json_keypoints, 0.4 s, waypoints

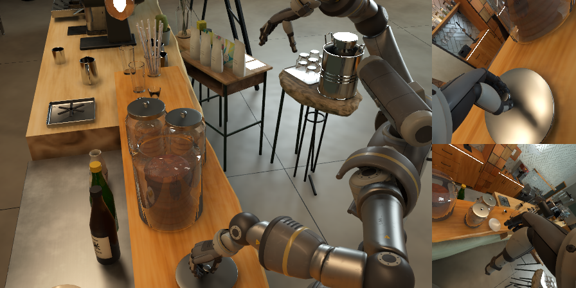R 430 39 445, 0 0 -100, 100 0 0, 81, tips 13 -10 103, 18 89 104, 3 90 105, -11 90 102, -24 88 86. L 368 509 31, 0 0 -100, -96 -29 0, 14, tips 13 -25 104, 18 -52 105, 3 -50 105, -10 -46 102, -23 -48 92. Camera -64 1143 935, 44 -70 -57, -85 -53 0
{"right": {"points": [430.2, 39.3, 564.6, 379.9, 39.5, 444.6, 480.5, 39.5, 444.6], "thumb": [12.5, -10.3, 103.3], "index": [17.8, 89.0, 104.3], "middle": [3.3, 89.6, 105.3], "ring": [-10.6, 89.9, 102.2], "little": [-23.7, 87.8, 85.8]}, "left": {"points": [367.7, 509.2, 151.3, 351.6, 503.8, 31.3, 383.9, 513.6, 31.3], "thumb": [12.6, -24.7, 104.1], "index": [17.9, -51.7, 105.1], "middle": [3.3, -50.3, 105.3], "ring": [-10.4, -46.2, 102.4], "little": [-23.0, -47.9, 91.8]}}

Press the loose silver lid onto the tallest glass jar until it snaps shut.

{"left": {"points": [367.8, 509.3, 180.9, 358.1, 505.8, 60.9, 377.7, 511.7, 60.9], "thumb": [13.7, -39.2, 99.6], "index": [17.1, -42.8, 102.2], "middle": [3.4, -46.2, 103.9], "ring": [-10.4, -45.4, 102.3], "little": [-23.0, -46.9, 91.8]}}
